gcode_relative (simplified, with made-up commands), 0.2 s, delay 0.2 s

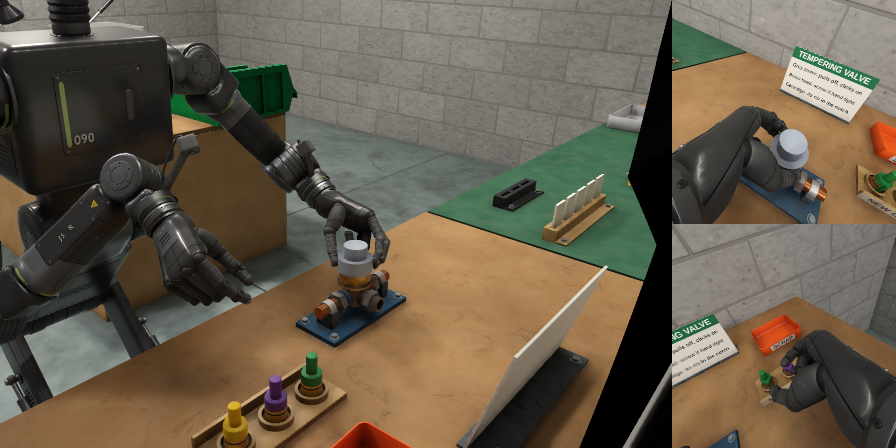R 498 -47 162, 54 54 -64, 71 -71 0, 19, tips 15 23 124, 15 70 125, 6 44 75, -10 40 66, -22 39 59. L 487 207 106, 53 -55 -64, -72 -70 0, 52, tips 15 -12 124, 24 -79 125, 6 -80 125, -10 -40 61, -21 -39 55. Base. Camera 1042 -486 563, -60 69 -40, 75 66 2

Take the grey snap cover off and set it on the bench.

T1 G91 G1 X0.1 Y0.3 Z0.0 A0.0 B0.0 C0.0 S18.9
T2 G91 G1 X-0.5 Y43.0 Z2.1 A0.0 B0.0 C0.0 S37.9
T2 M100 (ring) 0.1 -0.8 -1.6
T2 M100 (little) -0.2 -1.1 -2.0
